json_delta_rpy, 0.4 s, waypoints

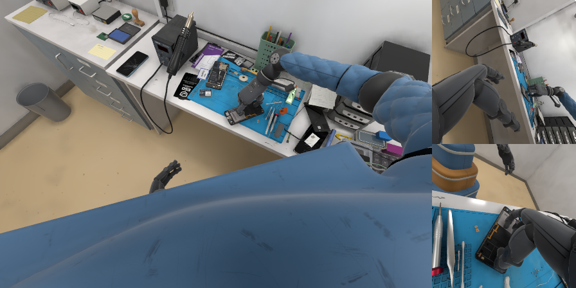R 483 -261 763, 1 -9 -100, -15 98 -9, 30, tips 17 16 108, 27 80 109, 6 44 75, -13 40 66. L 266 69 787, 24 -97 8, -91 -19 37, 96, tips 17 13 122, 29 -106 123, 6 -107 125, -18 -107 121. Head -15 66. Camera 104 -15 1371, 39 -11 -91, -26 -97 0

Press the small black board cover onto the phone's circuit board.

{"right": {"position": {"x": -0.9, "y": -2.7, "z": -1.0}, "rotation": {"roll": -0.5, "pitch": 0.0, "yaw": 0.0}, "grip": 0.29, "thumb": {"thumb_x": 0.1, "thumb_y": 0.3, "thumb_z": 0.0}, "index": {"index_x": -1.0, "index_y": -4.2, "index_z": 0.2}, "middle": {"middle_x": 0.0, "middle_y": -0.1, "middle_z": -0.1}, "ring": {"ring_x": 0.0, "ring_y": 0.0, "ring_z": 0.1}}, "left": {"position": {"x": 0.5, "y": 0.0, "z": 0.1}, "rotation": {"roll": 0.0, "pitch": -0.1, "yaw": 0.0}}, "head": {"pan": -0.1, "tilt": 0.0}}
